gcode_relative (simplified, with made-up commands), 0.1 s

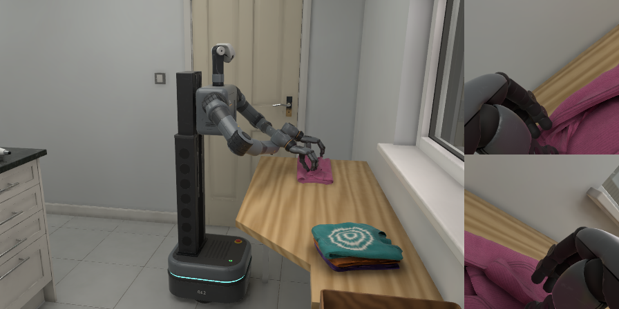R 563 -164 42, 36 -16 -92, 83 -39 40, 21, tips 17 28 123, 25 66 124, 6 65 124, -14 65 121. L 598 129 32, 40 -1 -92, -92 -1 -40, 19, tips 17 -29 124, 25 -65 125, 6 -65 125, -14 -65 121. Base. Camera 552 -2085 614, -19 95 -26, 98 20 0

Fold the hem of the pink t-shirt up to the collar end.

T1 G91 G1 X-5.5 Y2.2 Z0.2 A0.6 B1.1 C0.5 S25.6
T1 M100 (thumb) 0.0 -1.8 0.1
T1 M100 (index) 0.2 1.6 -0.2
T1 M100 (middle) 0.0 2.3 -0.2
T1 M100 (ring) -0.1 2.4 0.0
T2 G91 G1 X-5.4 Y0.2 Z0.4 A0.1 B1.5 C0.0 S25.8
T2 M100 (thumb) 0.0 1.4 -0.1
T2 M100 (index) 0.2 -1.4 -0.1
T2 M100 (middle) 0.0 -1.6 0.0
T2 M100 (ring) 0.3 -1.7 0.0
